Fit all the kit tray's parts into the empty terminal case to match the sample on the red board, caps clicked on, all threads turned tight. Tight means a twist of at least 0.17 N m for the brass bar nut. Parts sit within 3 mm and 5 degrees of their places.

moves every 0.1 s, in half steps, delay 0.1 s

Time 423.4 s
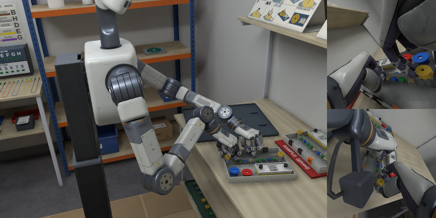C526 R553694519500600500597500477029t516525624i524567625m506571625r490543557l478542553e481677465 L582695519529586457452552571000t521456581i519458622m506457575r490460566l478462560e497649608

R504502498501434502500i500502501m501499500r500498506l501498505 Li500505497
R504502498501428502500r500499505 L500526504i501506497
R504502498500426500500e526464415
R504502500502426499500l500500502
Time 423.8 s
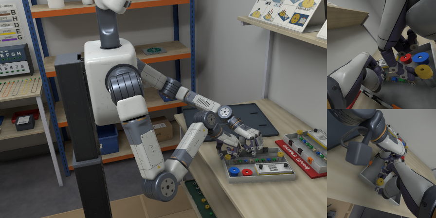C526 R553694518500600499598500521033t515523624i523571626m507570625r490540564l479539558e483673452 L582695519529586457452552571000t521456581i518458622m506457575r490460566l478462560e497650608

R504502500503432501500i500499500r500500501
R504502500503456501500
hold
hold
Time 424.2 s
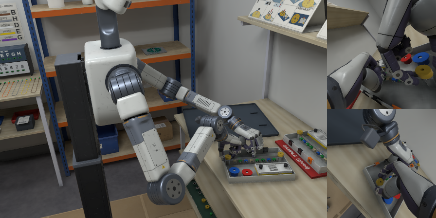C526 R553694518500600500583500555033t515523624i523570626m507570625r490540566l478539560e488666438 L582695519529586457452552571000t521456581i518458622m506457575r490460566l478462560e497650608

hold
Li501505498
hold
Rt500506500i500492500m500493500 Li500505498
R504504498498498501500t500511500i500487500m500488500 Li500504498
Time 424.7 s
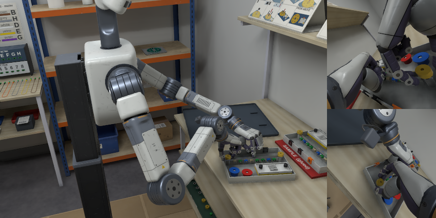C526 R553694518500600500583500555032t515523624i523570626m507570625r490540566l478539560e488666438 L582695519529586457452552571000t521457581i518458622m506457575r490460566l478462560e497650608

Rt500511500m500488500
Ri500498499m500499499 Lt500499500i500504498
Rt500504498i499497498m499498498l500500499 Li499502498
Rt501512495i498493496m499495496r500500497l500500497 Li499501499
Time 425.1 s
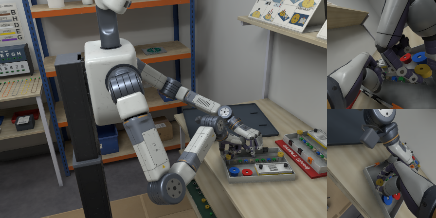C526 R553693518500600500583500556018t515529625i524562626m507563626r490540566l478539560e489666438 L582695519529586457452551571000t521457581i518458622m506457575r490460566l478462560e497650608

Rt502518493i498488496m499490496l501500497
R504502498501508502500r500500497 Li498501499
R504502498501518502500t502518494i498488496m500490496r500500497l501501498 Li498500499
R504502498500528500500l501501498
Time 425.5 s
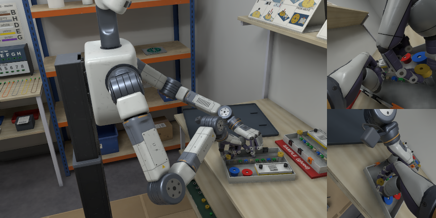C526 R553694518500600500584500555016t515531623i524562625m506563625r490540563l479539557e488666438 L582695519529586457452551571000t521457581i518457622m506457575r490460566l478462560e497650608

R504502498500534500500r500500497l500500498 Li498499500
R504502498500538500500t504518494r500500497l500500498 Li497499500
R504502498498540501500 Li497498500
R504502498498540501500t506518494r500501497l500501498
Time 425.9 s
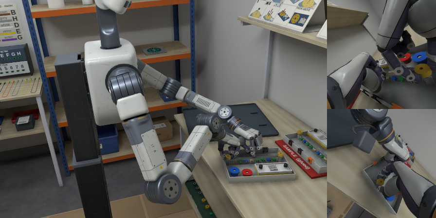C526 R553694518500600500593500536016t512531623i524562625m507563625r490540560l479540554e485670444 L582695519529586457452551571000t521457581i518457623m506457575r490460566l478462560e497650608

R504502498498540501500 L503524501i497498500
R503502497500540500500 Li496497501
R505502496500540500500i498491497m499488495r499501499l500501499
R504502494498540501500 Li496496501
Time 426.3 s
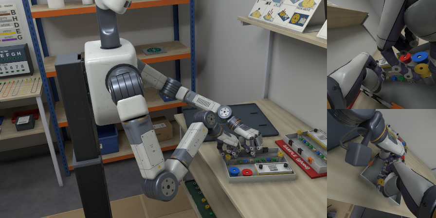C526 R553694519500600500599500510015t514532623i524560625m507564625r490541557l479541552e483674452 L582695519528586457452551571000t521457581i518456623m506457575r490460566l478462560e497650608

R505502496498536501500 Li495495501
R504502494498524501500t506516495m498486495r500501499l500500499 Li495494501
Li495495501
Rt508516495i499493498r500501499
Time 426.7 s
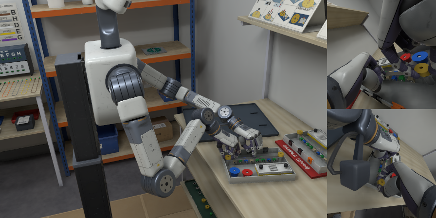C526 R553694519500600500599500488015t512532623i523558624m507566625r490542556l478542551e481676460 L582695519529586457452552571000t521456581i517453624m506457575r490460566l478462560e497650608

Li495498500
Li496499500
R503502497501510502500
R503502497501522502500
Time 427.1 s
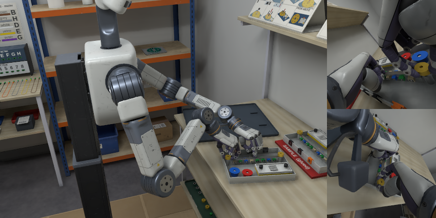C526 R553694519500600500599500487015t514532623i524559625m505565626r490543556l478542551e481676460 L582695519529586457452552571000t521456581i517451625m506457575r490460566l478462560e497650608

R504502498500524500500 Li497501499
Li496499500
Rt508517494
Li497501499
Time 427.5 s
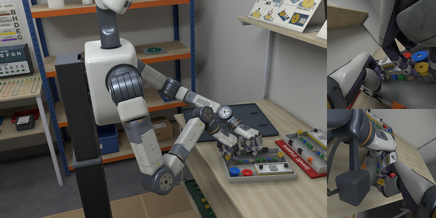C526 R553694519500600500597500475014t513532623i525559625m505565626r490543556l478542551e481677464 L582695519529586457452552571000t521456581i517451625m506457575r490460566l478462560e497650608

L502524499i496500499
Li497500499
Rt510517495i497492497m501486494 Li497502499
R503502497501502502500
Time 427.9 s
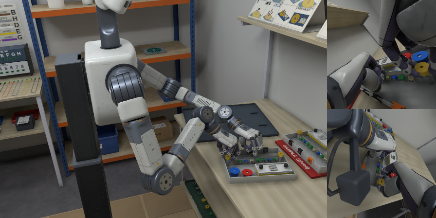C526 R553694519500600500597500475014t513532623i525559625m505565626r490543556l478542551e481677464 L582695519529586457452552571000t521456581i517450625m506457575r490460566l478462560e497650608

R503502497501508502500 Li498504499
R503504497499512503500 Li498505498
R503504497498510501500t501513495m499485493 Li500507497
Rt498512495 Li499505497
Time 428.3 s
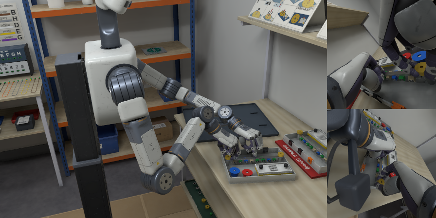C526 R554694519500600500596500471011t522535623i524558625m507565626r490543556l478542551e481677466 L582695519529586457452552571000t521456581i517451625m506457575r490460566l478462560e497650608

Li499506497
R500502496 Li500507497
R504502498500500500500t497512496i498494498
hold
Li501509497
Rt497513495i499495498 Li501510496
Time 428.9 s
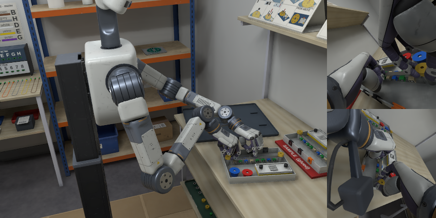C526 R554694519501600500595499470011t520534623i523557624m506564625r490543556l478542551e481677467 L582695519529585457452552571000t521456581i517452624m506457575r490460566l478462560e497650608

R501502497 Li502511496
R504502498t496513495i499496498 Li501510495
hold
Li501509496
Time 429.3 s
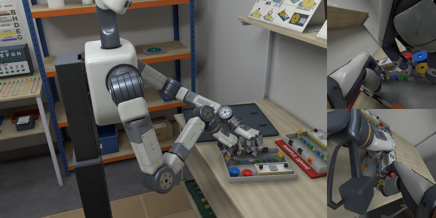C526 R554694519501600500595499469011t519534623i523557624m506564625r490543556l478542551e481677467 L583695519529585457452552571000t521456581i517453624m506457575r490460566l478462560e497650608

Rt495513495i499497499 Li502511495
Rt497509497i500498499m500491496
R500502496501496502500t499502499i500499500m500498499 Li503512495
R499502494499492503500t500499500i500502500m500501500 Li503513494
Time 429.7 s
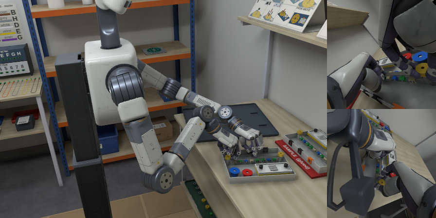C526 R554694519500600500595500470012t519534623i524557624m506565625r490543556l478542551e481677467 L583695519529585457452552571000t521456581i517453624m506457575r490460566l478462560e497650607

R499502494t500496500i500504500m500503500 Li503513494
Rt499493501i500509500m500506500r500500501l500500501 Li503512495
Rt497491501i500510500m500506500r500499504l500499504 L497526503i503512494
Rt497493501i499510500m500504500l500499503 Li502511495
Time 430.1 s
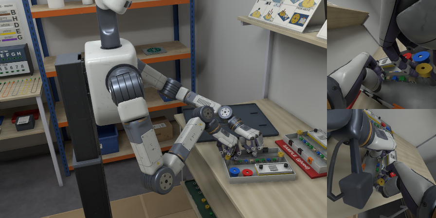C526 R553694518500600499596500472023t519529623i524564625m506569625r490543556l478542551e481677466 L583695519529585457452552571000t521456581i517454624m506457575r490460566l478462560e497650607

Rt497496501i499506501m501500500r500498507l501498505
Ri500501501m500499500r500500504l501500503 L497528503i502510495
Rm500499500r500500504l500500503 Li501512494
R503502501t499500500r500500502l500500502
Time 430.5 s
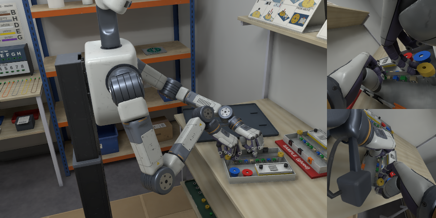C526 R553694518500600499596500472033t516523624i523571625m506571625r490541563l478540556e481677466 L583695519529585457452552570000t521456581i520454624m506457575r490460566l478462560e497650607

Rr500500502
Rl501500501 Li504513494
Rr500499501l501500501
Rr500499501
Li503513494
R503502501500488500500l500499501 Li503512494
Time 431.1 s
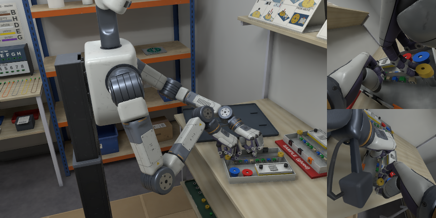C526 R553694518500600500596500473032t515523624i524570625m506571625r490540566l479540559e481677466 L583695519529585457452552571000t521456581i518455624m506457575r490460566l478462560e497650607

R503502501500472500500
R504502498500452500500 Li503511495
R503502497501438502500 Li502510495
R503504497501430502500
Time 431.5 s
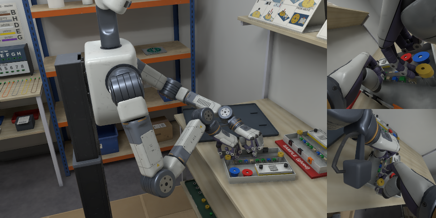C526 R553694518500600499600500501032t515523624i524570625m506571625r490540566l478539560e482675457 L583695519529585457452552571000t521456581i518455624m506457575r490460566l478462560e497650607

R504504498503430501500
R504502500503430501500e529462420 Li502511495
R504502500503430501500
R504502498501448502500
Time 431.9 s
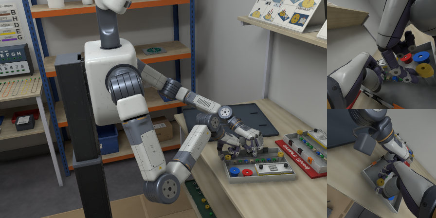C526 R553694518500600499591500541032t515523624i524570625m506570625r490540566l478539560e485671445 L583695519529585457452552571000t521456581i518454624m506457575r490460566l478462560e497650607

R504502498501474502500
hold
hold
hold
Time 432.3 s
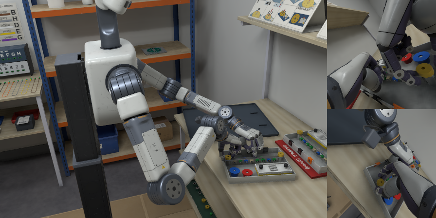C526 R553694518500600499583501556032t515523624i524570625m506570625r490540566l478539560e488666439 L583695519529585457452552571000t521456581i518454624m506457575r490460566l478462560e497650607

hold
hold
R504504498
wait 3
R504504498500500500500t500508500i500491500m500492500
Rt500512500i500488500m500488500
Rt500512500i500488500m500488500
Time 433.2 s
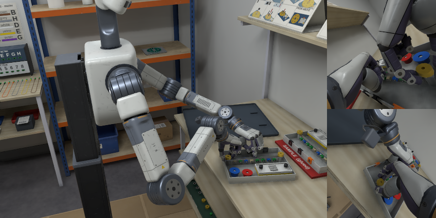C526 R553694518500600500583500556020t515529625i524564626m506564625r490540566l478539560e488666438 L583695519529585457452552571000t521456581i518454624m506457575r490460566l478462560e497650607

R502502499500500500500t500500499i500498500m501500500
Rt501508497i499496498m500498498r500500499l500500499
Rt502516494i498493496m500494496r500500497l501500497
R502504499500508500500t502521493i497489496m499489496
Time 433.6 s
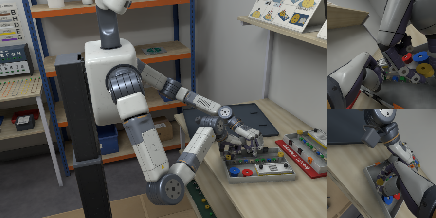C526 R553694518500600500583500556018t515530624i524562626m506564625r490540565l478539559e488666438 L583695519529585457452552571000t521456581i518454624m506457575r490460566l478462560e497650607

R504502498500516500500r500500497l501501497
R504502498500526500500i498489497m499489496r500500497l501501497
R504502498501534502500i498488496
R504502498500540500500t505519493r500500497l500500498
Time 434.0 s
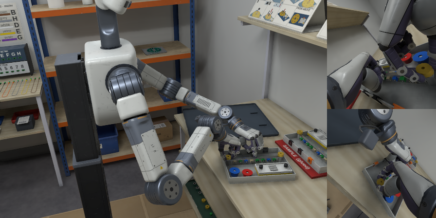C526 R553694518500600500590499543016t513532624i524562626m506564625r490540561l479540555e485669442 L583695519529585457452552571000t521456581i518454624m506457575r490460566l478462560e497650607

R504502498500540500500r500501497l500500498
R504502498498540501500
R506502498499540503500t507519493i498490496m500489495r500501498l500501498
R505502496498540501500
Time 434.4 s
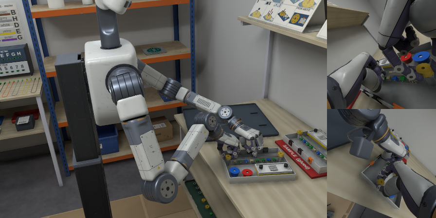C526 R553694518500600500598500520015t514533623i524560625m506564625r490541558l479540553e483672448 L583695519529585457452552571000t521456581i518454624m506457575r490460566l478462560e497650607

R505502496500540500500
R505502496500540500500t504518494i498492497m499487494r500501499l500501499
R505502496498538501500
R504502494498526501500
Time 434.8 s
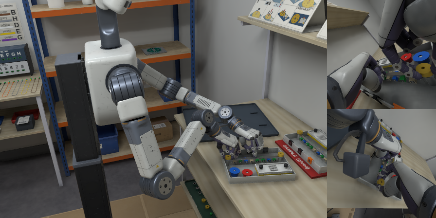C526 R553694519501600501600500495015t513533623i524559624m507565625r490541557l478541551e480676457 L583695519529585457452552571000t521456581i518454624m506457575r490460566l478462560e497650607

Rt507518494i498493498r499501499
hold
hold
hold
R503504497498516501500
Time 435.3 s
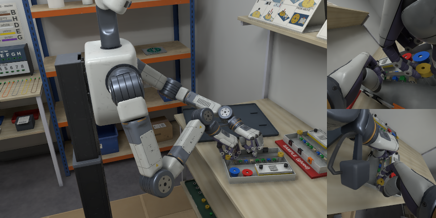C526 R553694518501600500599500487015t513532623i524560625m506564625r490542556l478542551e480677461 L583695519529585457452552571000t521456581i518454624m506457575r490460566l478462560e497650607

R503504497498530501500
R503502497500526500500
Rt508518494i497491497
hold
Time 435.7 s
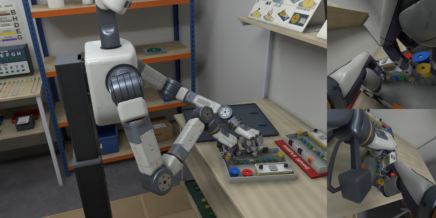C526 R553694518501600500597499474015t512533623i524560625m506564625r490542556l478542551e479677465 L583695519529585457452552571000t521456581i518454624m506457575r490460566l478462560e497650607

R503504497499502503500
Rt510518494
hold
R502502495500504500500
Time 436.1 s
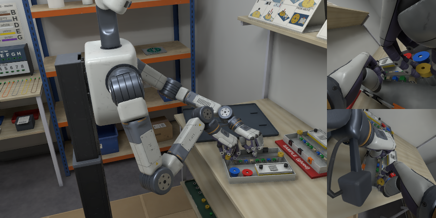C526 R553694519500600500596500473015t512532623i524560625m506564625r490542556l478542551e479678466 L583695519529585457452552571000t521456581i518454624m506457575r490460566l478462560e497650607

R502502495500510500500
R503504497498512501500e504500509
hold
R503502497
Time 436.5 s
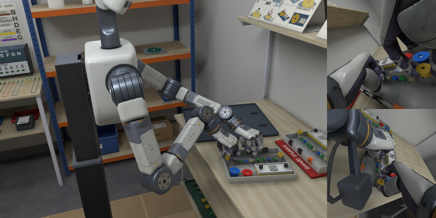C526 R553694518501600500595499469015t513532623i524560625m506564625r490542556l478542551e479678467 L583695519529585457452552571000t521456581i518454624m506457575r490460566l478462560e497650607

R502502495501502502500t510519494
hold
hold
R504502498500500500500
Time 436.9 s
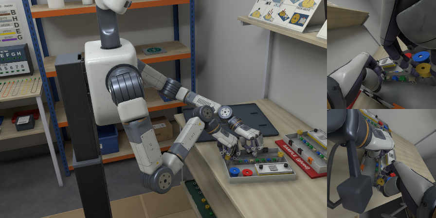C526 R553694518500600501595500467015t514532624i524560625m506564625r490542556l478542551e480678467 L583695519529585457452552571000t521456581i518454624m506457575r490460566l478462560e497650607

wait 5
Rt511519493i498490496
hold
Rt510518494
R504502498500498500500t505509498i498496499m500494498
R503504497498494501500t499500500i499501500m500501500
Rt500498500i499503500m500503500
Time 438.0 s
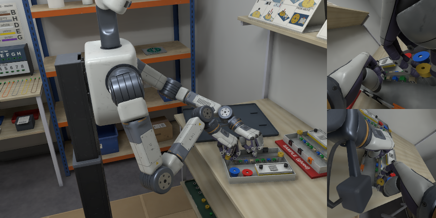C526 R553694518501600501595499468015t514532624i525560625m506564625r490542556l478542551e480678467 L583695519529585457452552571000t521456581i518454624m506457575r490460566l478462560e497650607

Rt500496500i500505500m500504500
Rt501493500i500509500m500507500r500499502l500499501
Rt501493500i499508500m500504500r500499504l501497503
Rt501496500i499508500r501497505l501498505
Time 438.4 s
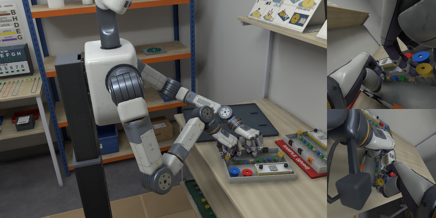C526 R553694518501600500595499470025t514528624i524566625m506569625r490542556l478541551e480677466 L583695519529585457452552571000t521456581i518454624m506457575r490460566l478462560e497650607

R503500501i499505500m501499500r500499506
R504496500l500500502
R504486500i500500501r500501503l500500502
R504468500i500497500r500500502
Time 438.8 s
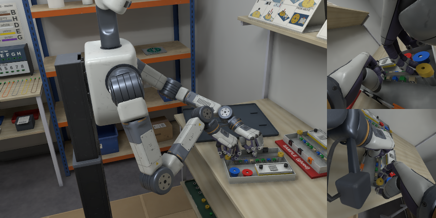C526 R553693518501600500595499470033t515523624i523573625m506570625r490540563l479539556e480677466 L583695519529585457452552571000t521456581i518454624m506457575r490460566l478462560e497650607

R511454495501496502500r500500502l500500502
R535452476501482502500
R562462456501466502500r500500501l500500502
R576478443500450500500
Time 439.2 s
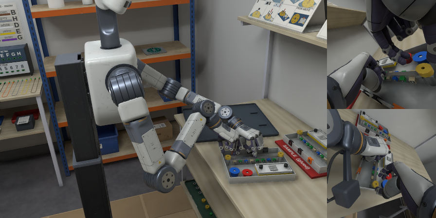C526 R555685516500600500597500474032t515523624i523571625m507570625r490540565l478539558e484676466 L583695519529585457452552571000t521456581i518454624m506457575r490460566l478462560e497650607

R577490441500440500500l501500501
R572498445500434500500
R568500451500432500500
R566502456500430500500
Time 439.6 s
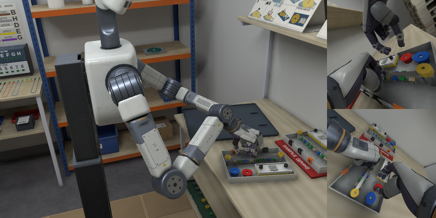C526 R571682504500600499598500518032t515523624i523571625m507570625r490540566l479539559e493668447 L583695519529585457452552571000t521456581i518454624m506457575r490460566l478462560e497650607

R567502462503430501500
R568502471503432501500
R572504480502432499500
R575504496502430499500
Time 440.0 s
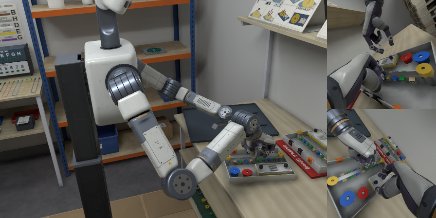C526 R581682498500600500583501556032t515523624i523571625m507570625r490540566l479539559e500660438 L583695519529585457452552571000t521456581i518454624m506457575r490460566l478462560e497650607

R573504512503432501500
R569504533501432502500
R563506549500432500500
R560506568500430500500
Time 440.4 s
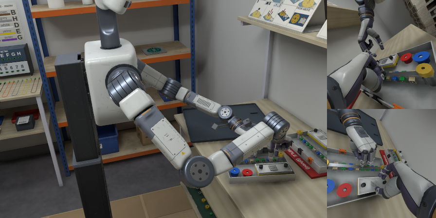C526 R595682499499600500549500587032t515523624i523571625m507570625r490540566l479539559e515652442 L583695519529585457452552571000t521456581i518454624m506457575r490460566l478462560e497650607

R559508577500436500500
R555520577500450500500
R548534566499466498500
R530544539499484498500
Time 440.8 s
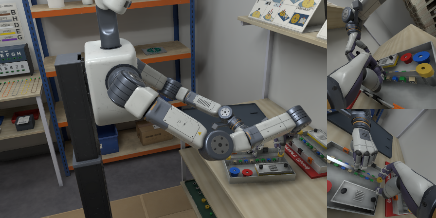C526 R606683513499600500509500600032t515523624i523571625m507570625r490540566l479539559e532640462 L583695519529585457452552571000t521456581i518454624m506457575r490460566l478462560e497650607

R514546513
R504540498500500500500
R503532497
R504524498
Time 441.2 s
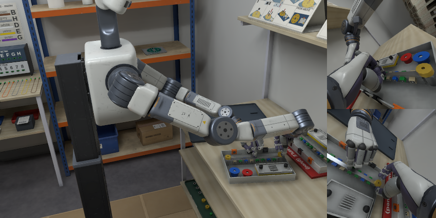C526 R609690518500600500501500600032t515523624i523571625m507570625r490540566l479539559e536636472 L583695519529585457452552571000t521456581i518454624m506457575r490460566l478462560e497650607

R504518500
hold
hold
hold
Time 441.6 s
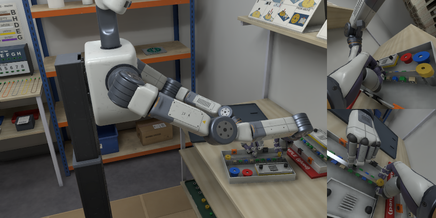C526 R609693518500600500501500600032t515523624i523571625m507570625r490540566l479539559e536636473 L583695519529585457452552571000t521456581i518454624m506457575r490460566l478462560e497650607

Rt500506500i500494500m500493500
Rt500511500i500489500m500489500
Rt500511500i500489500m500488500
Rt500509500i500495500m499500500
Rt501504498i500499499m499497498
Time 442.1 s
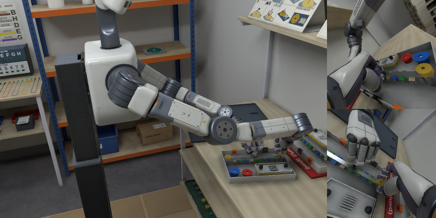C526 R609693518500600500501500600018t515529625i524562626m507563626r490540566l479539559e536636473 L583695519529585457452552571000t521456581i518454624m506457575r490460566l478462560e497650607

Rt501512496i499495498m499493497r500500498l500500498
Rt502517494i498491497m500489496r500500497
Rt502513496i499492498m500492497l501500497
Rt502514496i499492498m500491497r500500497
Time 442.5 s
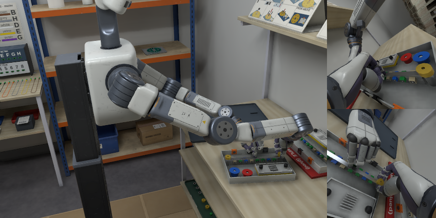C526 R609693518500600500501500600017t515531624i524562625m506563625r490540563l479539557e536636473 L583695519529585457452552571000t521456581i518454624m506457575r490460566l478462560e497650607

Rr500500497l501501498
Rl500500498
Rr500500497l500500498
R502504499500502500500
R502504499500508500500r500501497l500501498
